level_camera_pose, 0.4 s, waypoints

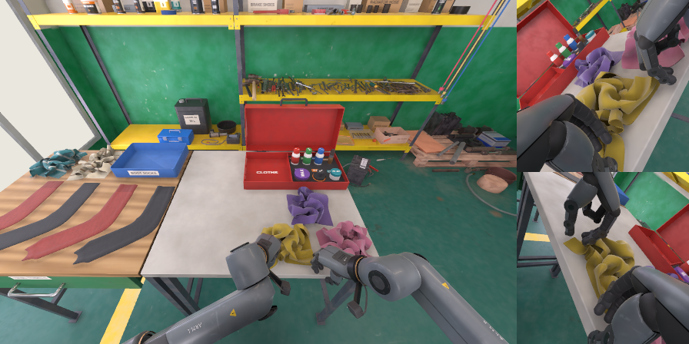R 195 613 224, 0 100 0, -57 0 82, 20, tips 17 29 124, 25 65 124, 6 65 124, -13 40 67. L 34 601 257, 0 100 0, -42 0 -91, 17, tips 17 -30 124, 25 -64 124, 6 -64 125, -13 -40 67. Base. Head 0 42. Camera 1462, 0 67 74, 100 0 0
R549653306500600500443500582020t500500500i500500500m500500500r500500500 L509650314500600500458500409017t500500500i500500500m500500500r500500500 B500500500 E500500

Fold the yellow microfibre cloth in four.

R549655306500600500443500582019r500500501 L509652314500600500458500409018m500500499r500500501 E499500
